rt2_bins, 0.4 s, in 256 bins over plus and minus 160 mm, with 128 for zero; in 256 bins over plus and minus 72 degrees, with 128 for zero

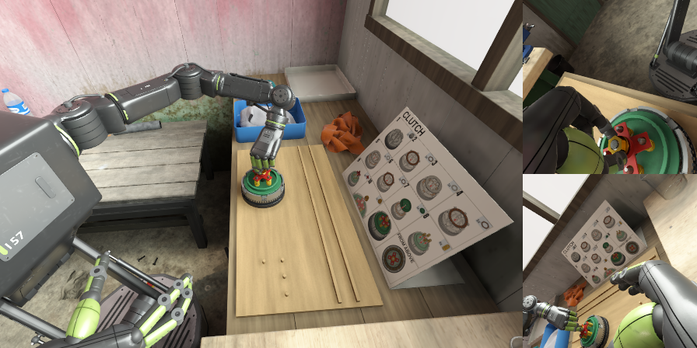R 427 -47 1134, -19 97 -11, 96 16 -24, 96, tips 15 -12 123, 21 106 124, 4 106 125, -13 107 122, -28 104 102. L 431 421 921, 1 0 -100, 23 97 0, 7, tips 16 -30 125, 16 -60 125, 6 -45 63, -10 -43 56, -22 -42 51. Base. Camera 648 -151 1477, -26 68 -69, 95 32 -4

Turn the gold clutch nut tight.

0 128 128 128 128 128 128 0 128 128 128 128 128 128 128 128 128 128 128 128 128 128 128 127 129 127 127 128 178 219 128 133 129 127 124 129 128 128 128 128 128 128 128 128 128 128 128 128
